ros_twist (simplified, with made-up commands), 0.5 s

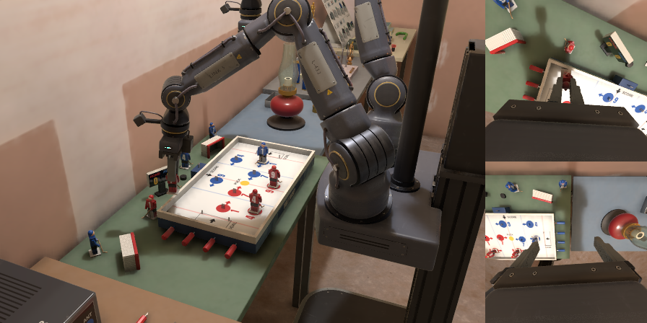R 509 -272 323, 0 0 -100, 7 -100 0, 110. L 522 231 142, 11 2 -99, 25 -97 0, 13. Base. Camera -45 1136 746, 34 -81 -47, -92 -38 0

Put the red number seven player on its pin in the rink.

right_twist: {linear: {x: 0.000, y: 0.000, z: 0.000}, angular: {x: 0.00, y: 0.00, z: 0.00}}
right_gripper: {position: 0.110}
left_twist: {linear: {x: -0.177, y: -0.196, z: 0.005}, angular: {x: 0.01, y: 0.00, z: -0.46}}
left_gripper: {position: 0.000}
cmd_vel: {linear: {x: 0.000, y: 0.000}, angular: {z: 0.000}}
